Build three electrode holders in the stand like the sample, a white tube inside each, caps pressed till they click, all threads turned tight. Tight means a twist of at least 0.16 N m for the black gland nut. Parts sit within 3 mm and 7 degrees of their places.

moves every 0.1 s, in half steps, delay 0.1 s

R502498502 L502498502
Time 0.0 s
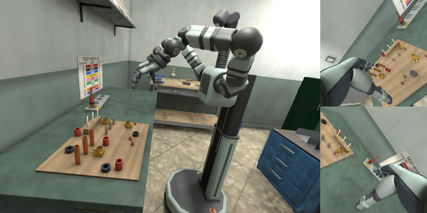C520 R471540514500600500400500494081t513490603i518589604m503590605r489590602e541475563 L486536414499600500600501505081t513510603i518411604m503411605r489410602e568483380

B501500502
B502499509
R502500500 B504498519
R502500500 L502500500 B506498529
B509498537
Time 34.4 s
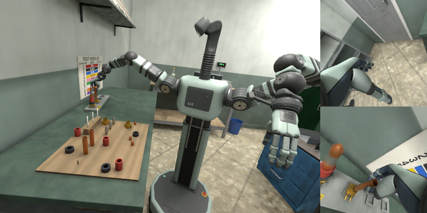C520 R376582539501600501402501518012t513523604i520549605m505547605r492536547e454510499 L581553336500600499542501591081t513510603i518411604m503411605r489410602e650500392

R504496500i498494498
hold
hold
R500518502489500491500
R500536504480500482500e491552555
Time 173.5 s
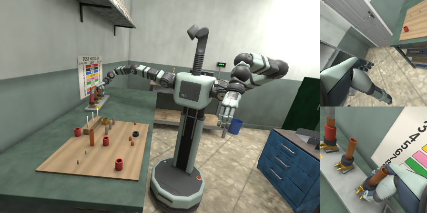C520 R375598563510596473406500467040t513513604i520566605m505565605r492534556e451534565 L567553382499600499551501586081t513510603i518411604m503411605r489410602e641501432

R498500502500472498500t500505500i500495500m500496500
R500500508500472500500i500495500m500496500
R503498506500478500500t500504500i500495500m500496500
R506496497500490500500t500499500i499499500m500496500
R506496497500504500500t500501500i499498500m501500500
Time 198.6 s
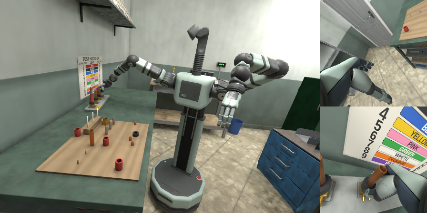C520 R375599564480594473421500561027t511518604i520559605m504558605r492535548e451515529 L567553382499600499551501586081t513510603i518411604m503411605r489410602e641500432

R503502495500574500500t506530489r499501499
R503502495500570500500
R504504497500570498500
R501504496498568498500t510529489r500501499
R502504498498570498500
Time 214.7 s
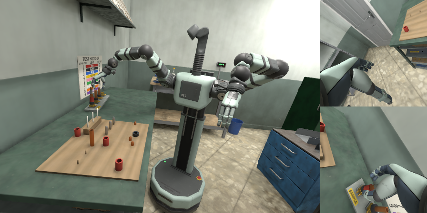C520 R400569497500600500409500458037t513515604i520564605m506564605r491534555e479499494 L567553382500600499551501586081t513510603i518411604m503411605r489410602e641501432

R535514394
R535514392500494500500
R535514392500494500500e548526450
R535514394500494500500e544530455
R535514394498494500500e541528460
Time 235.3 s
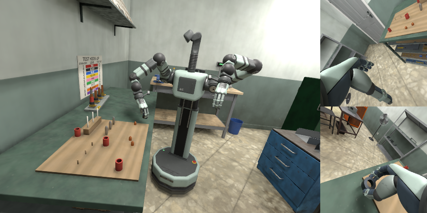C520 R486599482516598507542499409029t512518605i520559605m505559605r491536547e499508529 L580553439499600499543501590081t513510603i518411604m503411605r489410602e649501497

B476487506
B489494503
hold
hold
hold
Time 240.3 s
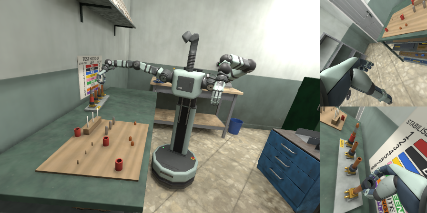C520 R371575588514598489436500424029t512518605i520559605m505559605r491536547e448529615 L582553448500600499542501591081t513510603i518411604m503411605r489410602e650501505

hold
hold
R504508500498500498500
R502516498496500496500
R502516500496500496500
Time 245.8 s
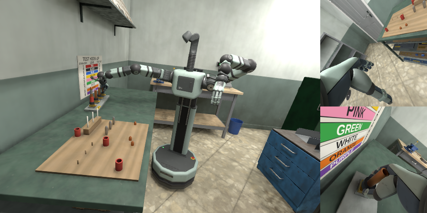C520 R372598588477597504518501598029t513517605i520559605m505559604r491536547e451534567 L582553448500600499541501591081t513510603i518411604m503411605r489410602e650501505

R502498502500480502500t500499500i500501500m500501500
R502498502500466502500
R502498502500438502500i500501500m500501500e522432496
R502496504500412502500t499499500i500501500m500501500
R504496506500394502500t499496500i500504500m500504500
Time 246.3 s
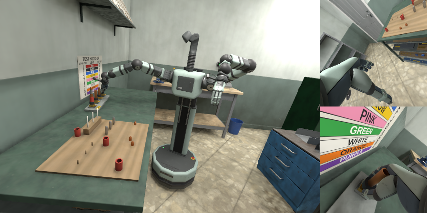C520 R372598588478597491465500594034t513515605i520562605m505561605r491536547e456520566 L582553448500600499542501591081t513510603i518411604m503411605r489410602e650501505

R502496506500384502500t500496500i500504500m500504500
R500498504500382502500i500503500r500500501
R496498504498382502500r500499504
R496500504498382502500t500500499r500498505
R496498504498380502500r500499504
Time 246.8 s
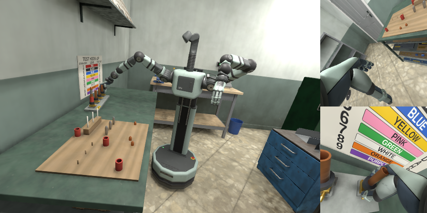C520 R372598588497597475401500514041t513512604i520565605m505565605r491534551e454510583 L582553448500600499542501591081t513510603i518411604m503411605r489410602e650501505

R496498502498386502500r500499503
R498498502500398500500t499501500r500500503e466576621
R500498502500414500500m501501500e478584618
R500496504500448502500
Rr500500501
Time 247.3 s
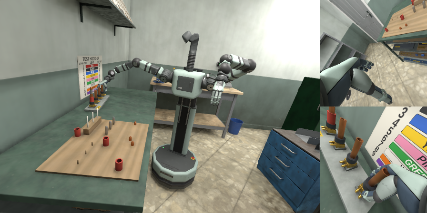C520 R371598588513597478416499446040t512513604i520565605m506566605r491534555e447526609 L581553449500600499542501591081t513510603i518411604m503411605r489410602e650501505

Rm500500501
hold
R504498502500496500500t500502500i499498500m500499500
R502500500500482498500t500505500i499495500m500495500
R500500500500470498500i500495500m500495500
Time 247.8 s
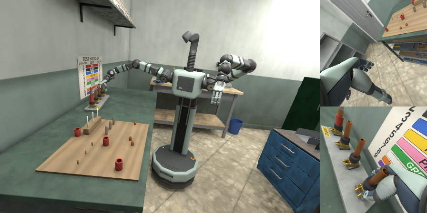C520 R372598588516597480421500439034t512516604i520562605m506563605r491534555e447530611 L582553448500600499541501591081t513510603i518411604m503411605r489410602e650501505

R500500502500472500500t500504500i500495500m500495500
R502496504500482500500t500499500i500495500m500501500
R504496502500496500500t500503500i500498500m500498500
R504498502500510500500t501509499i499497499m500496499r500500498
R506498500500528500500t501511498i499497499m500495498
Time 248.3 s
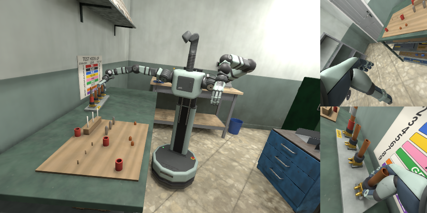C520 R371598588517597481425501434031t512518605i520560605m506561605r491534554e446537615 L582553448500600499541501591081t513510603i518411604m503411605r489410602e650501505

R506498500498542500500t501508499m500496499r500500498
R504496502498548500500t502509498i500496499r500500498
R504498502500550500500t502509498m500495499r500500498
R504498502500568500500t502510498i499495499r500500498
R504500502500588500500t502511498i499495499m499494498r500500498
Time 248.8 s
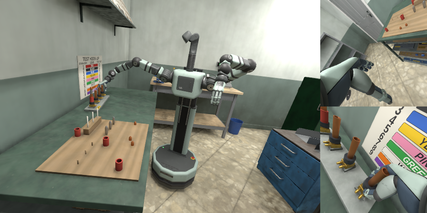C520 R372598588505596474402500481030t512518604i520560605m506561605r491534551e449518600 L582553448500600499541501591081t513510603i518411604m503411605r489410602e650501505

R506500501500598500500t502513497i499494499r500500498
R508500501500600498500r500501498
R506500502500602498500t502514497i499493499m500493498r500501498e527484411
R506500500500602498500r500501498
R506500500500602500500
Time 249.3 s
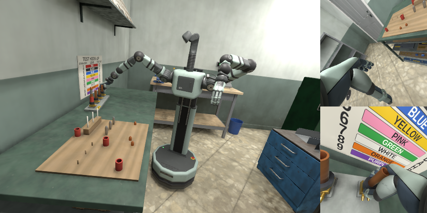C520 R372598588483596479425501566029t513519604i520560605m505561605r491535548e456509577 L582553448500600499541501591081t513510603i518411604m503411605r489410602e650501505

R506500498500600500500
R504500498500600498500
R504500498498598498500
R506500500498564500500
R504500500500526500500
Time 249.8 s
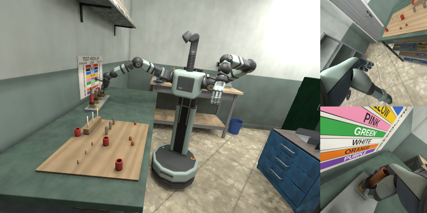C520 R372599588473596496490501599029t513519604i520560605m505561605r491535548e454522567 L582553448500600499542501591081t513510603i518411604m503411605r489410602e650501505

R504498502
hold
Rt501511498i499494499m500494499r500501499
R504498502500496500500t500504500i499498500m500498500
R504496502500492500500t500499500i500501500m500501500r500499500
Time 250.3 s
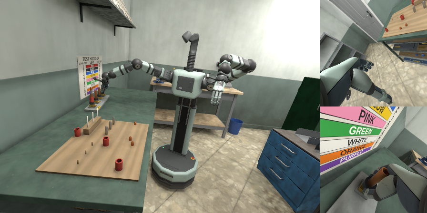C520 R372598588474596496489501599030t513518605i520560606m505561605r491536547e454523567 L582553448500600499542501591081t513510603i518411604m503411605r489410602e650501505

R506496502500482500500r500499501
R504496502500468500500i500501500m500501500
R502496502500440500500t500499500m500501500
R500496504500412502500t499497500i500502500m500503500e514442529
R500496504500398502500t499496500i500503500m500504500
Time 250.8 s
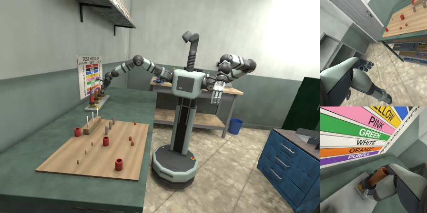C520 R372598588478597486449500586035t513516604i520563606m505563605r491535548e457513571 L582553448500600499542501591081t513510603i518411604m503411605r489410602e650501505

R500496504500398502500t500497500m500502500
R500498504500398502500t500499500i500502500r500500501
R498500504498396502500r500499504
R496500502498396500500r500499505
R496498502500396500500r500499504
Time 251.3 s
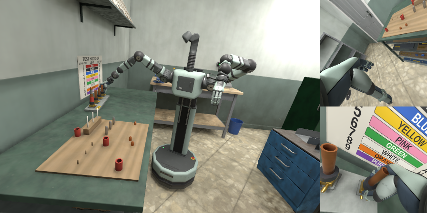C520 R372598588497596473401500511040t513513604i521566606m505565605r491534551e453510590 L582553448500600499542501591081t513510603i518411604m503411605r489410602e650501505

R498498502500400500500r500500503
R500500500500406500500i499500500r500500502e469594605
R500498504500432502500r500500502
R502496506500466502500
hold
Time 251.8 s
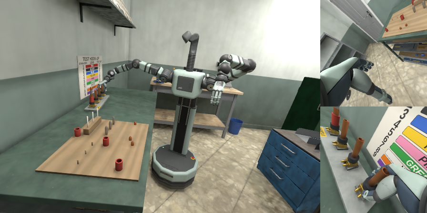C520 R372598588514596477416500446040t513513604i520566606m505565605r491534555e447527610 L581553448500600499542501591081t513510603i518411604m503411605r489410602e650501505

hold
R504498500500498500500i500499500
R500500500500486498500t500504500i500495500m500496500
R500500502500474498500t500505500i500494500m500495500
R500500506500472500500i500494500m500495500
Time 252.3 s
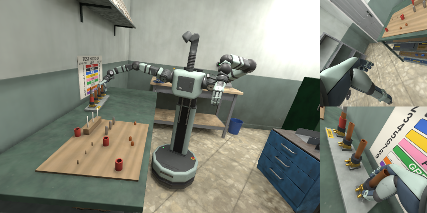C520 R372598588518596479424500435032t513517604i520561606m505562605r491534555e446535614 L582553448500600499542501591081t513510603i518411604m503411605r489410602e650501505

R500496504500480500500t500504500i500494500
R502496504500494500500t499501500i500498500m500499500
R504496502500510500500t500506499i500496499m500497499
R506498500500526500500t500512498i499493498m500494498r500500497
R506498500498538500500t501515497i499492498m500493498
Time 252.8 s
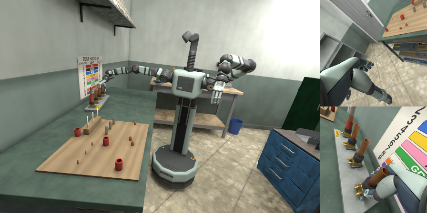C520 R371598588518596479422501437030t512517605i520559606m505561605r491534554e446536614 L582553448500600499541501591081t513510603i518411604m503411605r489410602e650501505

R504496502498546500500m500493498
R504496504498548500500t503515497i499492498m500492498r500500498
R504496504500548500500r500500498
R504498504500568500500r500500498
R506498503500594498500e530434399
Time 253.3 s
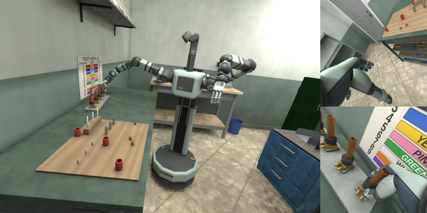C520 R371599588506596472402500480029t513518605i520558605m506560605r491534551e449517597 L582553448500600499541501591081t513510603i518411604m503411605r489410602e650501505

R508498501500612498500r500501498
R508500499502618498500
R510500499502618498500
R508500499500620498500r500501498
R508500499500622500500
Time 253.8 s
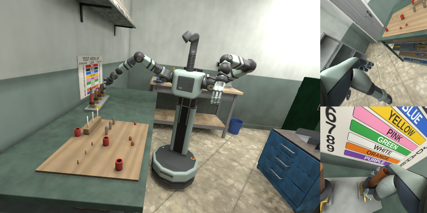C520 R372599588480596481433501574029t513518605i520558605m506560605r491535548e457511573 L582553448500600499542501591081t513510603i518411604m503411605r489410602e650501505

R508500497500620500500
R508500497498588500500
R506500500498540500500
R504498500498510498500
hold
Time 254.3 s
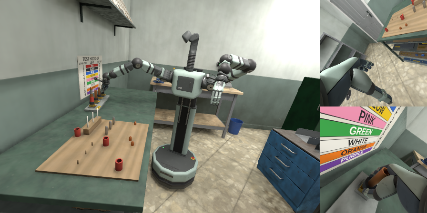C520 R372599588472596496489501599029t514518605i520558605m506560605r491536547e455522566 L582553448500600499542501591081t513510603i518411604m503411605r489410602e650501505

hold
R504498500500496500500t501514497i499493499m499493498
R506496500500490500500t500506499i499497499m500497499
R506496501500480500500t500499500i500500499m501500500
R504496502500464500500i500501500m500501500
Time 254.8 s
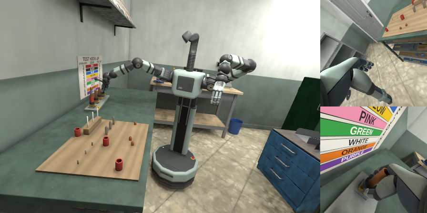C520 R372599588473596495482501598030t514517605i520559605m506561605r491536547e455520566 L582553448500600499542501591081t513510603i518411604m503411605r489410602e650501505

R502496504500436500500t500499500e513456513
R500496504500412502500i500501500m500501500
R502496504500402502500t499498500i500501500m500502500
R500496504500396502500t499496500i500505500m500505500r500499501
R498498502498398500500i499505500r500499504
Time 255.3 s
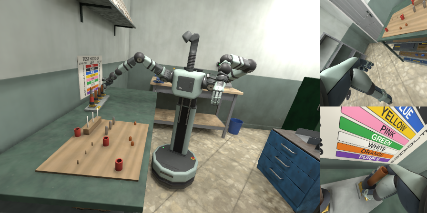C520 R373598588486596476414500551039t514514605i521564606m505565606r491535548e457509576 L582553448500600499542501591081t513510603i518411604m503411605r489410602e650501505

R496498502498398500500t499498500m500502500r500498505
R496498502500398502500i500501500r500499505
R496498502500398502500i500499500r500499504
R498498502500404500500r500500503
R500500502500410500500e473592613
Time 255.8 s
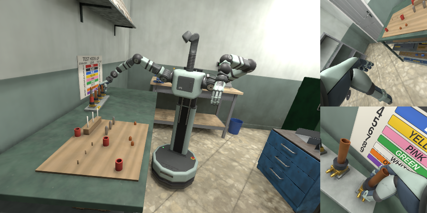C520 R372598588510596474406500465041t513512605i520566606m505566606r491534554e449518599 L582553448500600499542501591081t513510603i518411604m503411605r489410602e650501505

R502498504500434500500r500500501
R502496506500470500500
hold
hold
R504498500500498500500i500499500m500499500
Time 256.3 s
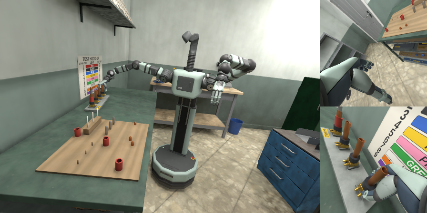C520 R372598588516596476416500446041t513512605i520566606m505566606r491534555e447529611 L582553448500600499541501591081t513510603i518411604m503411605r489410602e650501505

R500500498498484500500t500504500i500495500m500496500
R498500500498472498500t500505500i500494500m500494500
R498498504500472500500t500506500i500494500
R502494506500480500500t500506500i500494500m500494500
R504494502500494500500t499502499i500498499m500499499
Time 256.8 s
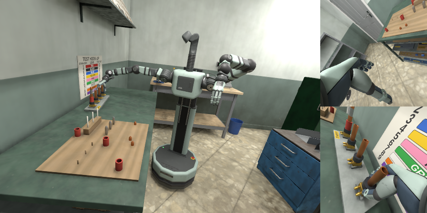C520 R371598588520596479428500431031t513517605i520560606m506561606r491534555e446541616 L581553448500600499542501591081t513510603i518411604m503411605r489410602e650501505

R504496500500510502500t500507499i499496499m500497499
R506498500500526502500t500512497i499493498m500494498r500500498
R508498499498536498500t501516497m500493498
R506496502498542498500i499493499r500500497
R504496502500544500500i499492498m499492497
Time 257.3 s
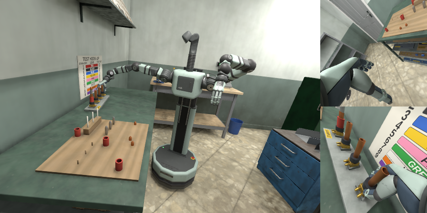C520 R371598588515595475414500449029t511518605i520559605m506561605r491534553e446529609 L582553448500600499541501591081t513510603i518411604m503411605r489410602e650501505

R504496502500548500500t504515496r500500498
R504498502500564500500r500500498e517436418
R506498501500586500500
R508498501500604500500m500493498r500501498
R510500499500610500500
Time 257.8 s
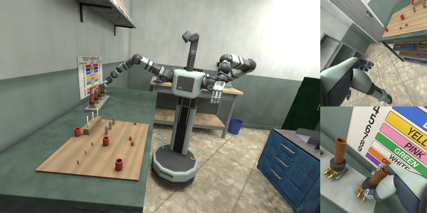C520 R371599588496595470401501514029t513518604i520558605m505560605r491534550e452512586 L582553448500600499541501591081t513510603i518411604m503411605r489410602e650501505

R510500499500614498500r500501498
R508498497500616498500
R508498497500614498500
R506498496500616498500m500492498r500501499
R506498496498590500500
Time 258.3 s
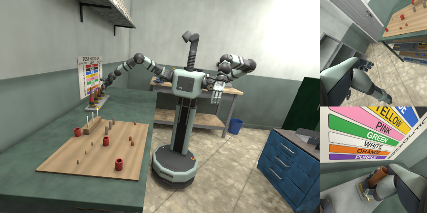C520 R372599588472596490470501595029t513518604i520559605m505560605r491535548e456515568 L582553448500600499541501591081t513510603i518411604m503411605r489410602e650501505

R506498498498542500500
hold
hold
Rt502514497
R504496500500498500500t501507499i499496499m500496499
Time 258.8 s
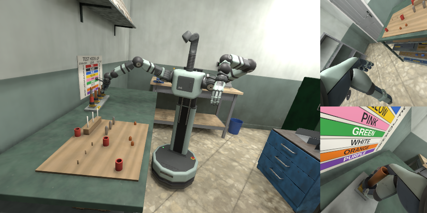C520 R372599588471596493479501598029t513518604i520559605m506560605r491536547e456519566 L582553448500600499542501591081t513510603i518411604m503411605r489410602e650501505

R504496500502492500500t499500500i499500500m500500501
R504496500500480500500t500499500i500501500m500501500
R504496500500466500500e510478501
R502494502500440502500t500499500i500501500m500501499
R500496504500418502500t500499500i500501500m500501500
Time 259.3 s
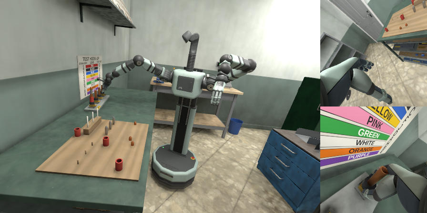C520 R372598588474596487454500589033t513516604i520562605m506562605r491536547e457514567 L582553448500600499541501591081t513510603i518411604m503411605r489410602e650501505

R500498504500406500500t500496500i500503500m500504500
R500498504500404500500i500503500m500504500
R498498504498402502500i500503500
R498498504498402502500t500499500m500501500r500499502e470518579
R496498504500402502500m500499500r500499504
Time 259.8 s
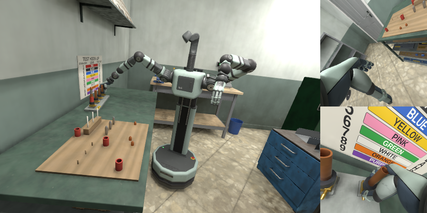C520 R372598588493595471402500522041t513513604i520566605m506567605r491535548e454510584 L582553448500600499542501591081t513510603i518411604m503411605r489410602e650501505

R496498502500404500500r500499505
R498498502500410500500t499500500r500499505
R500500502500416500500r500499504e479588610
R502498502500436500500
R502496506500470500500
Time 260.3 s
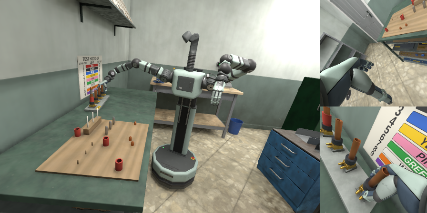C520 R371598588516595475416500446041t512513604i520566605m506565605r491534555e447529610 L582553448500600499542501591081t513510603i518411604m503411605r489410602e650501505

hold
hold
hold
R502500498500484500500t500504500i500496500m500496500e498534524
R500500500500472500500t500505500i500494500m500495500
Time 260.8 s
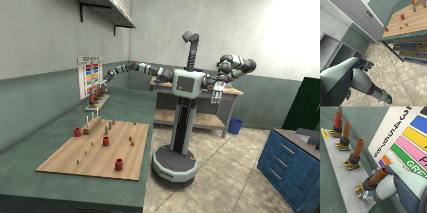C520 R372598587517595476418500442039t512513604i520565605m505565605r491534555e446533612 L582553448499600499541501591081t513510603i518411604m503411605r489410602e650501505

R499498506500472500500t500505500m500495500
R500496506500480500500t500504500i500494500m500495500
R504494502498494500500t500499500i499499500m500499500
R506496500498508500500t500505499i499497499m500497499
R506498498500522500500t501511498i499495499m500495498r500500498e499462484
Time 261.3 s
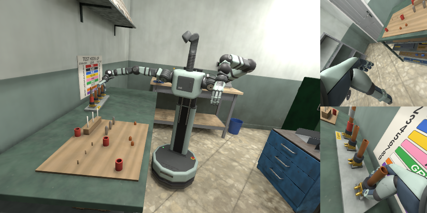C520 R371598588520595477424500434031t512517604i520560605m506561606r491534555e446541616 L582553448500600499541501591081t513510603i518411604m503411605r489410602e650501505

R506498500500534500500t501515497i499493499m499493498
R506496502498540500500t502514497i499494499r500500497
R506496501498542500500t503515497i499493498m500492498
R504496502500542500500i499492498r500500498
R504498502500552498500r500500498
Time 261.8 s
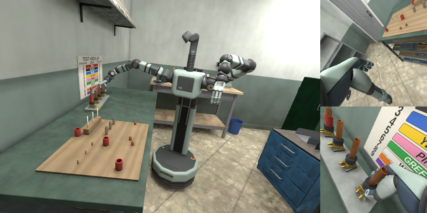C520 R371599588510595471406500466029t511518604i520559605m505560605r491534551e448523605 L582553448500600499542501591081t513510603i518411604m503411605r489410602e650501505

R504498502500576498500
R508498501500596500500r500501498
R510500501500606500500
R510500499500610498500
R508500497500612498500r500501498
